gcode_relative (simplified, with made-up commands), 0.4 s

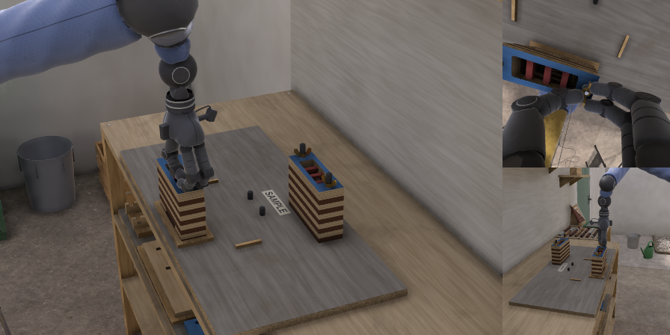R 606 -198 158, 0 0 -100, 24 -97 0, 3, tips 0 -15 159, 15 14 160, -15 7 158. Base. Camera 200 -1721 1025, 30 83 -47, 93 -36 -3

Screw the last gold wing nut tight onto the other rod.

G91 G1 X0.8 Y4.3 Z-0.2 A0.1 B0.2 C-40.8 S0.0
